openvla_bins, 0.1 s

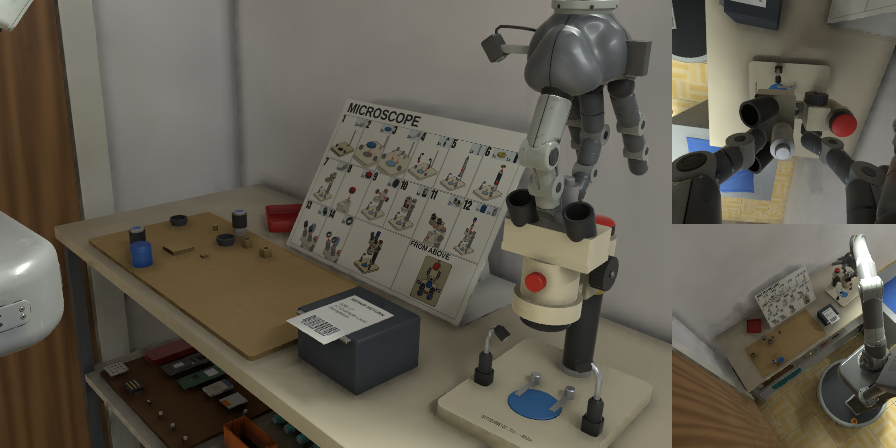R 237 -37 703, 1 94 35, 69 -26 68, 38, tips 0 -32 176, 30 118 163, 0 30 178, -30 118 163. Base. Camera 473, 1 -94 -34

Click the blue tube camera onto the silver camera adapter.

128 117 124 128 128 128 65 128 128 128 128 128 128 128 128 128 128 128 128 128 128 128
